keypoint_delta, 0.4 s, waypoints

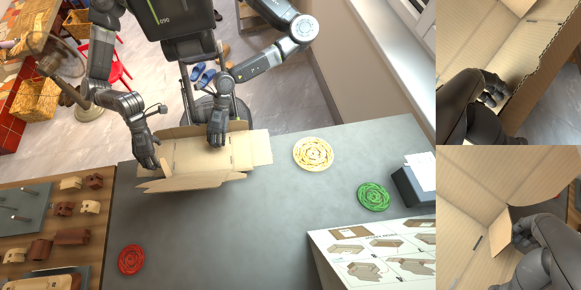R -355 727 372, 0 99 13, 4 13 -99, 75, tips 15 2 124, 21 92 125, 4 92 125, -12 92 122, -28 94 108. L -140 786 467, -1 100 -2, 38 2 92, 67, tips 15 -5 125, 21 -87 125, 4 -87 125, -13 -81 122, -28 -83 109. Base. Camera 802, -15 87 47, 98 17 0

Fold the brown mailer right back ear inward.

R560524514500513468500491476t500500500i500499500m500499500r500499500l500500500 L499506502500498500504502508t500499500i500502501m500501501r500500500l500499500 B501500500
